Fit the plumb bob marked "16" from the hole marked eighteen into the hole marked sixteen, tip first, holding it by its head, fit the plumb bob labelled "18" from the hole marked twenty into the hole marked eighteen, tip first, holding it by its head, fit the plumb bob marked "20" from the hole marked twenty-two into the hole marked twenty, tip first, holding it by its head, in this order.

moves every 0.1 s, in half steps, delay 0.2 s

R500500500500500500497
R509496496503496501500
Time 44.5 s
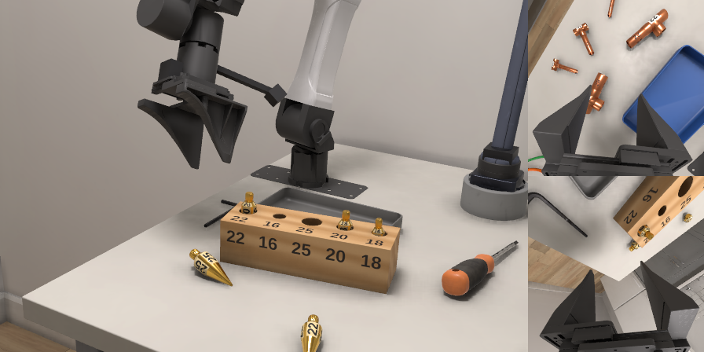C520 R483579480490582444562461432075 L622582392456589485504519598075

R526488488507492500492
R549474476513482501500
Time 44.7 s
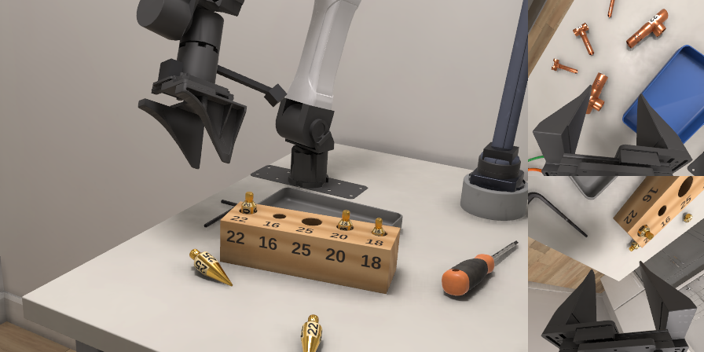C520 R483579480490582444562461432072 L622582392456589485504519598075

R568456461517472503491
R587450450518464505500
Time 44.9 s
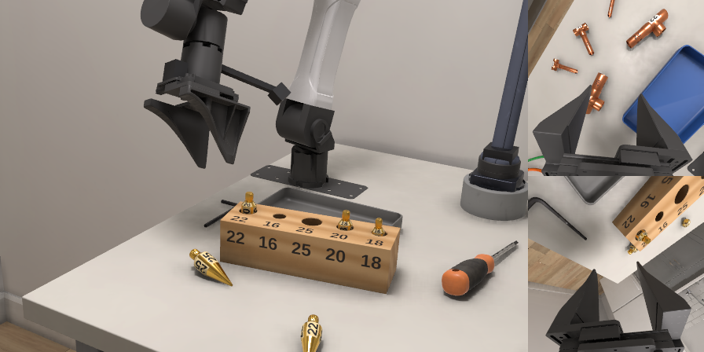C520 R486579479492584446564462433064 L622582392456589485504519598075

R601452446522458507490
R609462448524456511500
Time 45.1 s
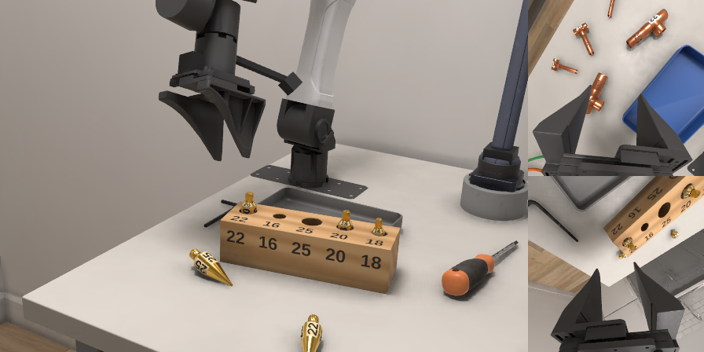C520 R493574475496586449571467438055 L622582392456589485504519598075

R611474454523454514490
R615486453521452517500
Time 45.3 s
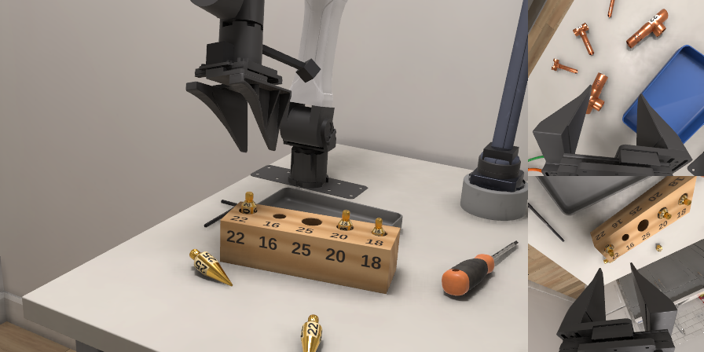C520 R503570470501589454580472447045 L622582392456589485504519598075

R615498449519452519494
R606506447516452521500
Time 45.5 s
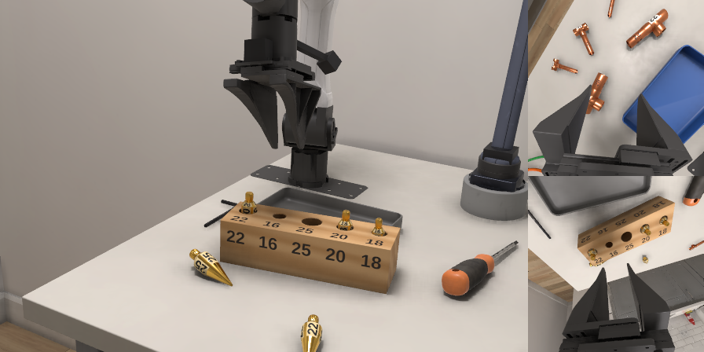C520 R513568465503592461588479458035 L622582392456589485504519598075

R593514452513456520497
R571516463508464516500
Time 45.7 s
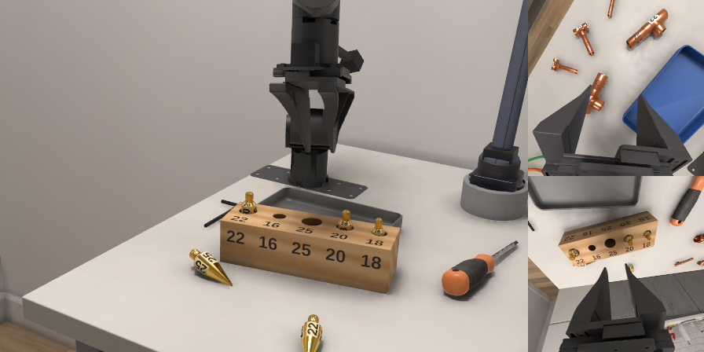C520 R524568460503594466595487472029 L622582392456589485504519598075

R554518472506474513500
R532514484504484509500
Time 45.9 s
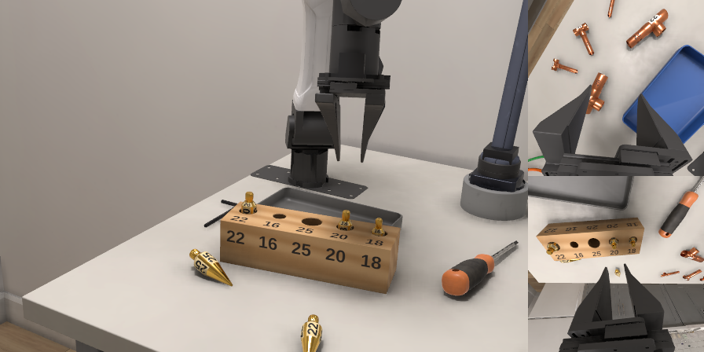C520 R532570455501595469599494484026 L622582392456589485504519598075

R516508492
hold
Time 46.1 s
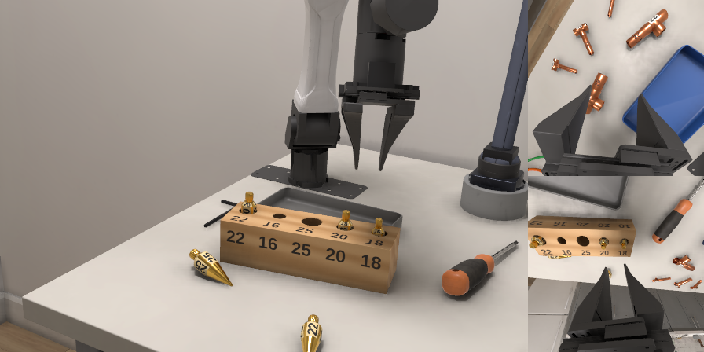C520 R537571453500596470600497491026 L622582392456589485504519598075

hold
R502518496502498499500
